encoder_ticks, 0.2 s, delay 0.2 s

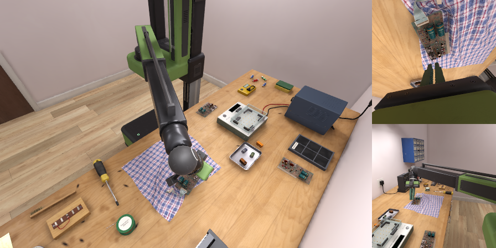R joints -61 341 26 -111 -119, 335 721 53, -54 -12 -84, 11 -99 7, 8. Torso joints 527. Camera 654 931 646, -51 -49 -70, -71 70 3
1359,341,2345,780,691,8,527

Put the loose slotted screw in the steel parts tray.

1359,341,2347,780,692,9,503
